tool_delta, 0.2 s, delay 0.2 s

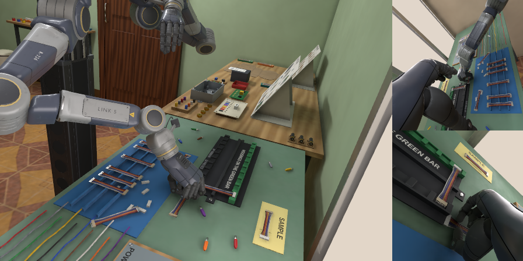R 32 495 592, 1 100 -2, 93 -2 -37, 3, tips 14 34 106, 18 59 108, 7 45 62, -10 42 56, -22 42 51. L -82 171 932, 1 97 -25, -6 26 97, 96, tips 15 12 123, 21 -106 124, 4 -106 125, -13 -107 122, -28 -104 102. Base. Camera 490, 5 44 90, 99 -12 0

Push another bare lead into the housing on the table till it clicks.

R518497503500502498497t506520488i504482488m500500500r500500500l501499500 L499501500500500500500 B500500500
